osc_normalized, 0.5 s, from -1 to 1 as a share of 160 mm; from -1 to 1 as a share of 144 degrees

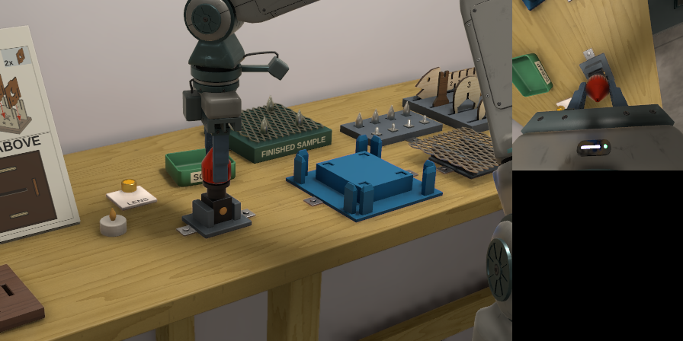R 550 127 91, 0 0 -100, -95 30 0, 41. Camera -432 680 576, 78 -49 -40, -53 -85 1

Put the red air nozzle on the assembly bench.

[-0.002, -0.004, 0.002, 0.003, -0.002, 0.417, 0.98]
